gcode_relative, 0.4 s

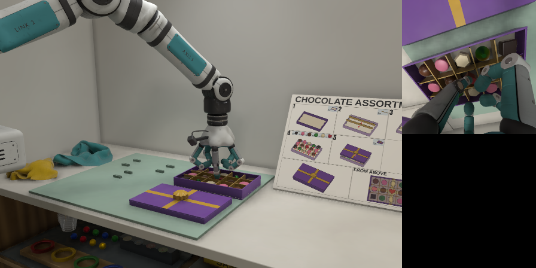R 683 -181 46, 0 0 -100, 87 49 0, 21, tips 0 -2 147, 26 -8 108, 16 22 108, -16 22 108, -26 -8 109. Base. Camera -159 -847 401, 74 64 -21, 65 -76 -1

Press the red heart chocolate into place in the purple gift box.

G91 G1 X0.0 Y-0.5 Z13.8 A0.0 B0.0 C0.0 S21.7
M100 (thumb) 0.0 4.7 -2.4
